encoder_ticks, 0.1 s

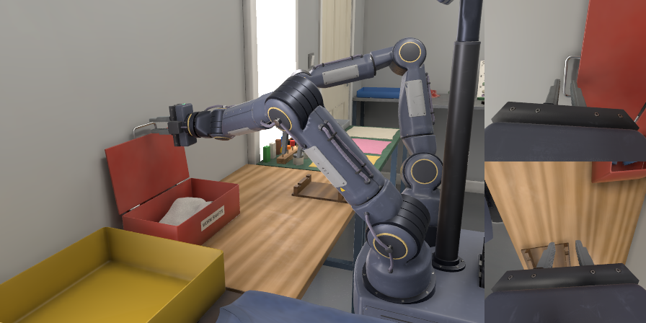R joints -11 13 7 96 -25 71 -66, 449 -180 182, 14 0 -99, 99 1 14, 40. L joints -5 37 18 81 -138 33 23, 741 122 310, 100 0 -7, -7 1 -100, 20. Torso joints 421. Camera -61 1112 560, 45 -85 -28, -89 -46 -4
1920,2195,2123,3140,1768,2855,1296,40,1992,2464,2254,2966,478,2426,2305,20,421

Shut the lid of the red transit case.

1920,2195,2123,3140,1768,2855,1296,40,1990,2477,2251,2946,481,2418,2298,20,421
